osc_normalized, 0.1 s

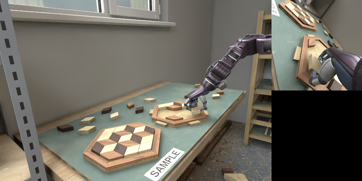R 517 36 46, 0 0 -100, 90 44 0, 21, tips 14 16 90, 14 62 92, 5 38 53, -8 35 48, -18 34 43. Base. Camera 274 788 359, 58 -77 -26, -80 -59 -5

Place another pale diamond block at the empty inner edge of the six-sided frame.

[-0.008, 0.001, -0.017, 0.000, 0.000, 0.000, 0.86, 0.000, 0.000, 0.000, 0.000, 0.000, 0.000, 0.000, 0.000, 0.000, 0.000, 0.000, 0.000, 0.000, 0.000, 0.000, 0.000, 0.000, 0.000]
